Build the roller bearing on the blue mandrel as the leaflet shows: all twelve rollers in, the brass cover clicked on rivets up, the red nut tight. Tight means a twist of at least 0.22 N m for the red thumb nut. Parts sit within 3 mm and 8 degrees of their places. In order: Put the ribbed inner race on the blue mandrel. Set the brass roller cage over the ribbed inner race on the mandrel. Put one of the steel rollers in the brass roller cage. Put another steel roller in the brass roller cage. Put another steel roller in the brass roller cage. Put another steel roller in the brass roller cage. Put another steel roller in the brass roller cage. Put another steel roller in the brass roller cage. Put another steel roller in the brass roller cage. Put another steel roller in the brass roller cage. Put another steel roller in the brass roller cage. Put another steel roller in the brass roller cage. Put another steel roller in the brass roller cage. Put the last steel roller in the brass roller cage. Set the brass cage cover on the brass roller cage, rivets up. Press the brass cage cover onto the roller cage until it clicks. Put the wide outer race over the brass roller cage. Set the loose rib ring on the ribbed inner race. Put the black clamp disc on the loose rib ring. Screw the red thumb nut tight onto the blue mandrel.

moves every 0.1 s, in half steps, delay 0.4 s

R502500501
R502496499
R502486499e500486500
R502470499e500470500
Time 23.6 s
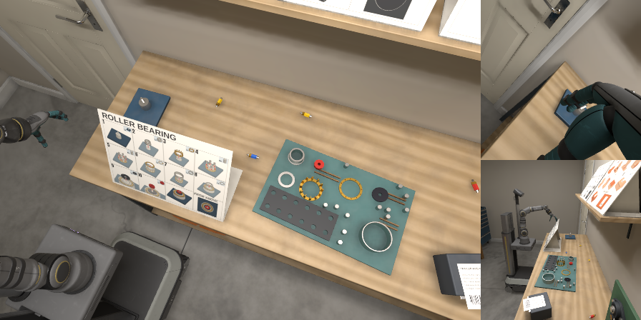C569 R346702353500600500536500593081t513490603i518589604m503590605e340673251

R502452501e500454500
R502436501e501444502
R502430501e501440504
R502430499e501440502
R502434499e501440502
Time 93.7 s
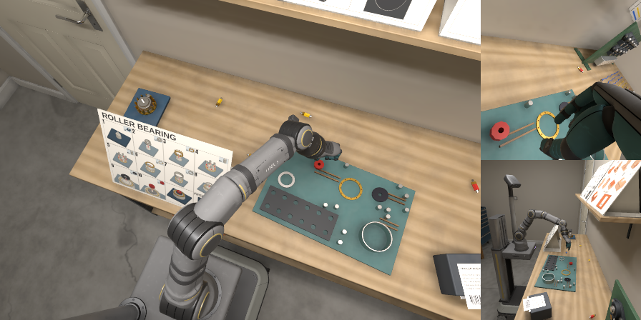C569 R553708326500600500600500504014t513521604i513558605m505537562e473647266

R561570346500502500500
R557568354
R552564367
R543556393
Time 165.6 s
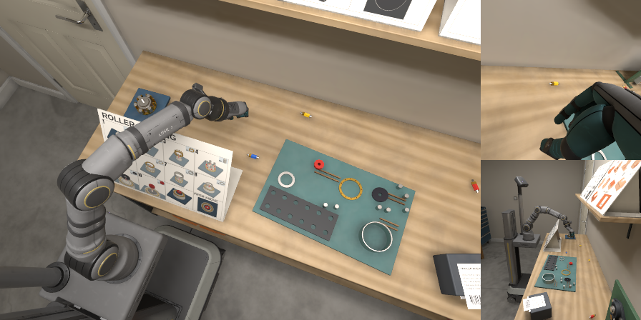C569 R496708363496599517597500523014t512521605i512558606m505537562e420649290

B500441501
B500448501
B499455501
B499463501
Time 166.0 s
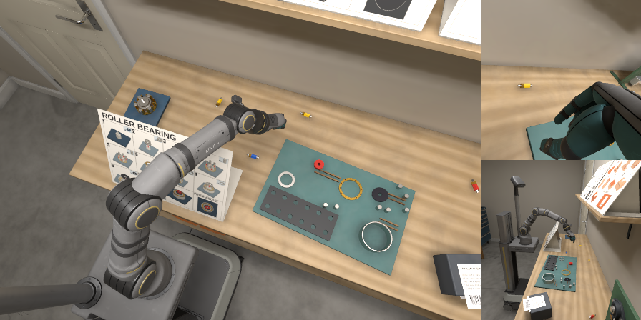C569 R522708353496598517597500523014t512521605i513558606m505537562e446649280

B499471501
B500481500
B500490500
hold
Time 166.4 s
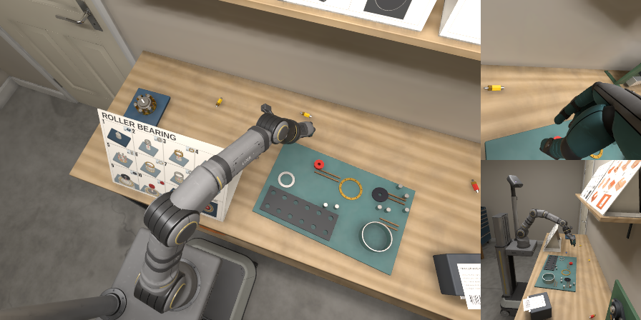C569 R539708347496598517597500523014t512521605i513558606m505537562e463649273

hold
hold
hold
R503502497
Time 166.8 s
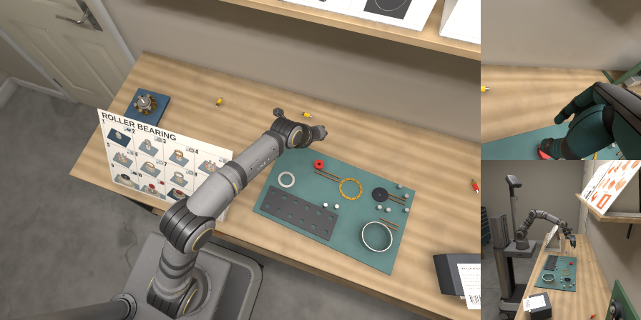C569 R544708345496598517597500524014t512521605i513558606m505537562e468649271

R510508481
R522518461
R538530430
R552542402
R564554379
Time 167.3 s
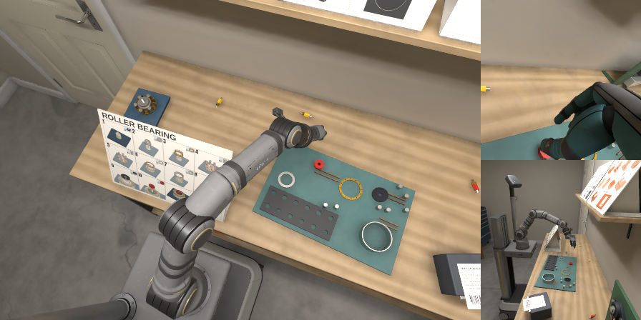C569 R544709345496599517597500523014t512521605i513558606m505537562e468649271

R571560366
R575564359
R577564358500502500500
R574562363
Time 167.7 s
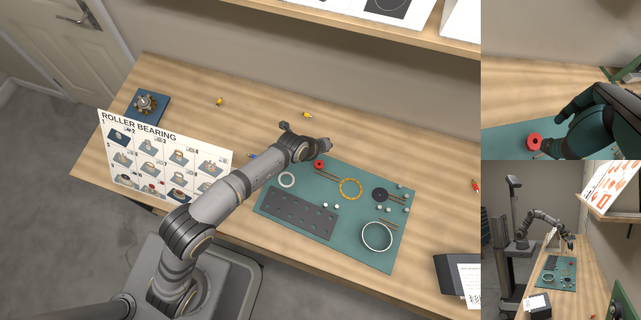C569 R550714333496598517597500524014t512521605i512558606m505537562e470647266

R565560375
R552552400
R539544428
R522530458
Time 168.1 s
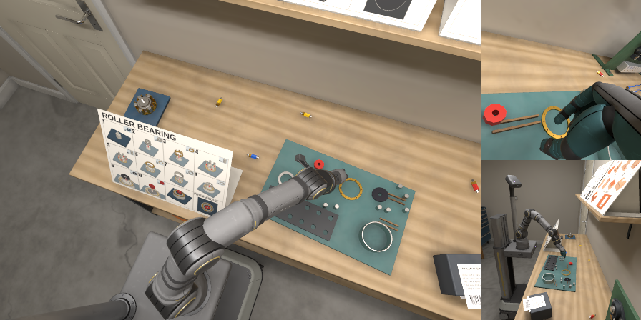C569 R561724312496598517597500523014t512521605i512558606m505537562e476646259

R512518480
hold
hold
hold
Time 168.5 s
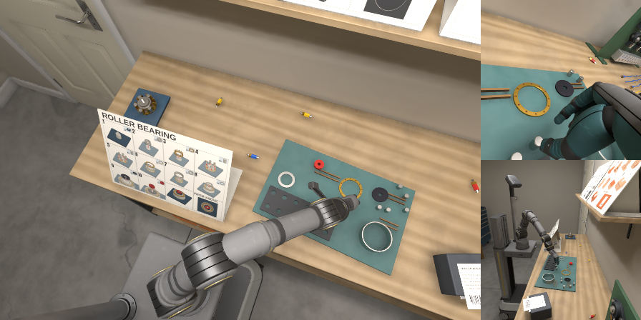C569 R568731298496598517597500523014t512521605i512558606m505537562e481648254

hold
R498520507
R496538514
R496554517
R496556517
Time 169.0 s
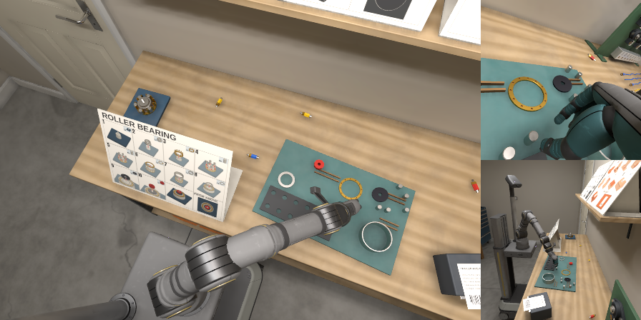C569 R568732297496598517597500523014t512521605i512558606m505537562e482648254

R499542511
R498526507
hold
hold
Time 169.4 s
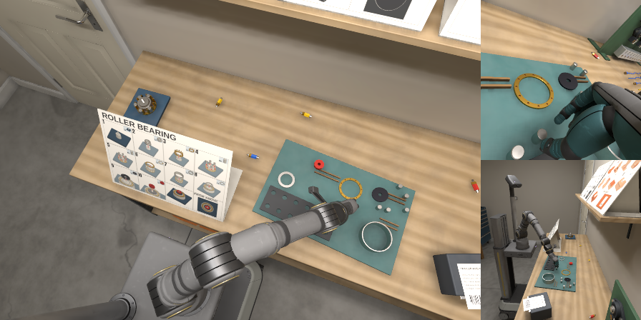C569 R568738299496598517597500523014t512521605i512558606m505537562e484650256

hold
hold
Rt500506500i500493500
hold
